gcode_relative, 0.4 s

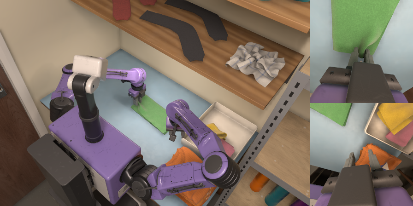R 374 -166 162, 14 -1 -99, 57 -82 9, 42. L 482 183 28, 0 0 -100, -100 0 0, 22. Base. Camera -241 -493 1189, 51 39 -76, 64 -77 4

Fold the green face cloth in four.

T2 G91 G1 X-5.3 Y0.3 Z-0.2 A0.0 B0.0 C0.0 S8.6
